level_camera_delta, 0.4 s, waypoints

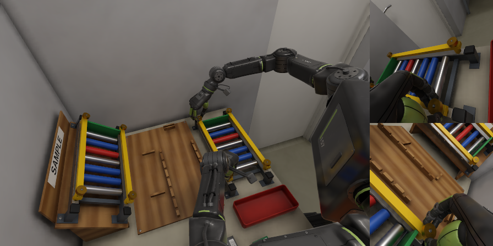R 29 688 743, 0 100 0, -87 0 -49, 16, tips 8 32 124, 25 62 126, 6 65 125, -10 41 58, -22 41 53. L 121 689 422, 0 100 0, -51 0 -86, 17, tips 18 -31 124, 24 -66 126, 5 -61 125, -10 -41 58, -21 -41 52. Base. Camera 782, -5 70 72, 100 6 0

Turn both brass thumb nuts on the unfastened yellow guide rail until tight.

R501501500500543500485t516530488i496482493m499484493r500501498l500500499 L500500499499543499485t500474489i498519493m500514493r499499498l500500500 B500500500
